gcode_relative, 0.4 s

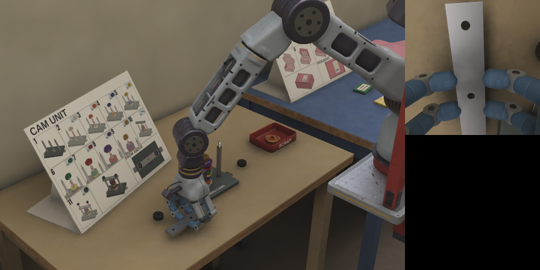R 597 512 792, 0 0 -100, 100 3 0, 23, tips 18 -21 129, 18 17 130, -18 19 130, -18 -20 130. Base. Camera -291 1374 1746, 61 -62 -49, -71 -70 1

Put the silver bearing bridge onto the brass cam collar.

G91 G1 X14.2 Y-20.7 Z77.1 A-0.2 B0.3 C-0.5 S7.8
